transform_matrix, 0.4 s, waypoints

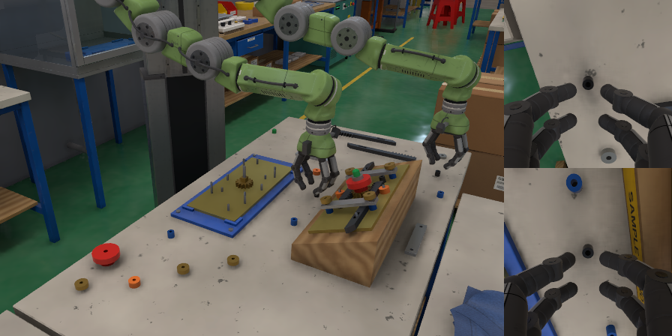R 524 201 41, 0 0 -100, 88 47 0, 24, tips 18 -20 146, 18 20 146, -18 20 146, -18 -20 147. L 519 613 43, 0 0 -100, -88 -47 0, 24, tips 18 20 147, 18 -20 147, -18 -20 147, -18 20 146. Base. Camera 1412 -290 598, -84 30 -45, 34 94 0
right matrix: -0.470 0.883 0.002 0.524 0.883 0.470 -0.003 0.201 -0.004 0.000 -1.000 0.041; gripper: 0.024; thumb: 0.018 -0.020 0.146; index: 0.018 0.020 0.146; middle: -0.018 0.020 0.146; ring: -0.018 -0.020 0.147
left matrix: 0.467 -0.884 0.000 0.519 -0.884 -0.467 0.001 0.613 -0.001 -0.001 -1.000 0.043; gripper: 0.024; thumb: 0.018 0.020 0.147; index: 0.018 -0.020 0.147; middle: -0.018 -0.020 0.147; ring: -0.018 0.020 0.146
base: 0.000 0.000 0.000

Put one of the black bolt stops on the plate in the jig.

right matrix: -0.470 0.883 0.002 0.525 0.883 0.470 -0.003 0.201 -0.004 0.000 -1.000 0.022; index: 0.018 0.019 0.146; middle: -0.018 0.019 0.146; ring: -0.018 -0.019 0.147
left matrix: 0.467 -0.884 0.001 0.519 -0.884 -0.467 0.001 0.611 -0.001 -0.001 -1.000 0.044; thumb: 0.018 0.021 0.147; middle: -0.018 -0.019 0.147; ring: -0.018 0.019 0.147
